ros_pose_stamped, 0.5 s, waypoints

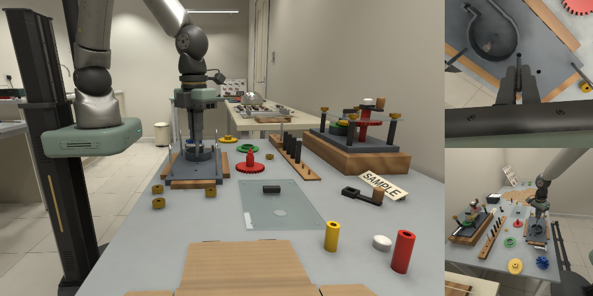R 404 -262 893, 0 0 -100, 71 -70 0, 7. Base. Camera 441 -856 1029, 5 96 -28, 100 -5 -1
pose: {position: {x: 0.4035, y: -0.2617, z: 0.8933}, orientation: {x: -0.923, y: -0.384, z: -0.002, w: 0.001}}
gripper: {position: 0.0068}
base: {forward: 0.0000, left: 0.0000, turn_left: 0.000}

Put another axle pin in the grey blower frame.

pose: {position: {x: 0.4034, y: -0.2619, z: 0.8790}, orientation: {x: -0.923, y: -0.384, z: -0.001, w: 0.000}}
gripper: {position: 0.0000}
